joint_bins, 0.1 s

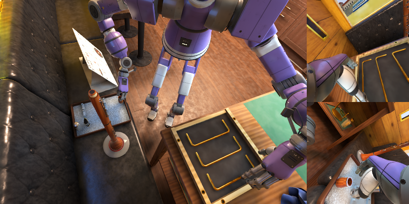R joints -2 61 -47 106 -63 -40 78, 207 -309 105, 26 -37 -89, 82 57 0, 47, tips 15 16 124, 23 78 126, 6 78 126, -10 40 66. L joints 49 56 0 108 70 -82 -11, 501 340 447, -1 1 -100, -88 48 1, 96, tips 15 12 123, 21 -106 124, 4 -106 125, -13 -107 122. Torso joints 369. Base. Camera 679 -9 936, -51 -7 -86, -29 95 9

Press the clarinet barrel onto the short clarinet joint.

128 128 128 128 128 128 128 125 128 128 128 128 128 128 128 128 128 128 128 128 128 128 128 128 128 128 128 255 128 128 128 128 128 128 128 128 128 128 128 128 128 128 128 128
